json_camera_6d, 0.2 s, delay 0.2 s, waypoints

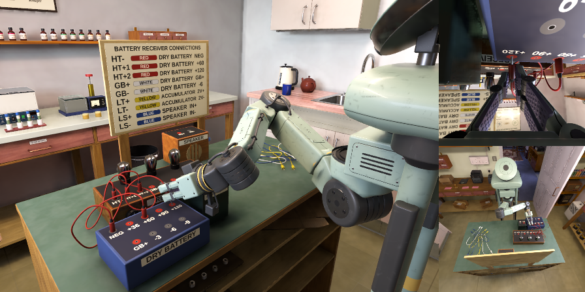R -130 118 751, -68 30 67, -61 26 -74, 11. Base. Camera 482, 1 -94 -35
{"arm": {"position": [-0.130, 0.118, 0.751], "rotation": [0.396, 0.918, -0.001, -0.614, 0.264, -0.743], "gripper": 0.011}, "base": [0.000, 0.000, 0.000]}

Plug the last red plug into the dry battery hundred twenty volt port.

{"arm": {"position": [-0.127, 0.120, 0.748], "rotation": [0.416, 0.909, -0.019, -0.613, 0.266, -0.744], "gripper": 0.009}, "base": [0.000, 0.000, 0.000]}
